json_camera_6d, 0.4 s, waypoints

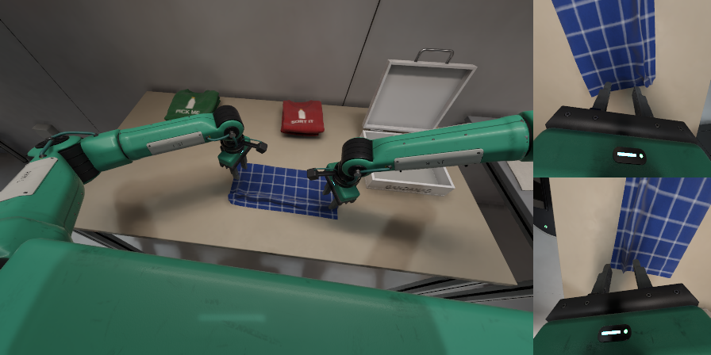R 198 67 654, -6 54 84, -24 -82 52, 40. L -91 -23 718, 5 58 82, -49 73 -49, 40. Base. Head 8 55. Camera 1471, 0 -57 -82
{"right": {"position": [0.198, 0.067, 0.654], "rotation": [-0.970, 0.170, -0.175, -0.237, -0.823, 0.516], "gripper": 0.040}, "left": {"position": [-0.091, -0.023, 0.718], "rotation": [0.871, 0.376, -0.315, -0.488, 0.725, -0.485], "gripper": 0.040}, "base": [0.000, 0.000, 0.000], "head": [0.139, 0.960]}

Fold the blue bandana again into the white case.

{"right": {"position": [0.137, 0.071, 0.654], "rotation": [-0.741, 0.561, -0.369, -0.670, -0.656, 0.348], "gripper": 0.040}, "left": {"position": [-0.031, -0.057, 0.743], "rotation": [0.535, 0.687, -0.492, -0.843, 0.471, -0.259], "gripper": 0.040}, "base": [0.000, 0.000, 0.000], "head": [0.138, 0.960]}
